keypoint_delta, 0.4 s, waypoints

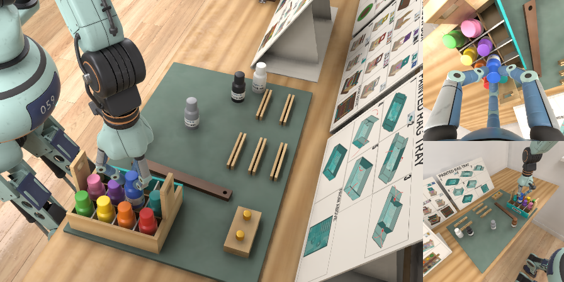R -138 686 574, 0 100 0, 98 0 21, 20, tips 0 -18 146, 16 9 146, -16 9 146. Base. Camera 821, 1 72 70, 100 -2 0

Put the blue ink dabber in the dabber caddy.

R499538500516500503488500497t500506497i492496497m508496497 B500500500
